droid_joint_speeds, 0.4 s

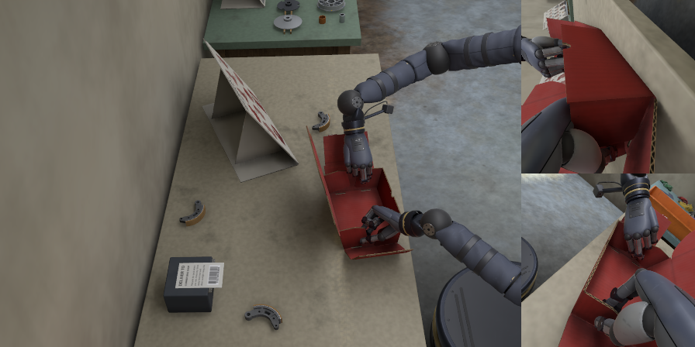R joints 59 30 -68 72 99 -73 -65, 536 -102 52, -7 -1 -100, -14 99 0, 0, tips 18 39 124, 23 51 126, 6 52 124, -10 43 56, -22 42 51. L joints 14 31 -39 109 19 -42 -46, 549 111 37, 74 17 -65, -22 97 0, 0, tips 12 -38 123, 23 -51 124, 7 -51 124, -10 -43 56, -22 -42 51. Torso joints 698. Base. Camera 666 1131 1251, 10 -72 -69, -100 -7 -7

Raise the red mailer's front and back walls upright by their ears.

[0.00, -0.01, 0.01, -0.03, 0.02, -0.03, -0.03, 1.00, -0.004, -0.002, 0.002, -0.002, -0.007, -0.003, 0.000, 0.000, 0.000, 0.000, 0.000, 0.000, 0.000, 0.000, 0.000, 0.11, 0.06, -0.01, -0.01, 0.20, -0.02, -0.03, 1.00, 0.000, 0.000, 0.000, 0.000, 0.000, 0.000, 0.000, 0.000, 0.000, 0.000, 0.000, 0.000, 0.000, 0.000, 0.000, 0.001, 0.000, 0.000, 0.000]
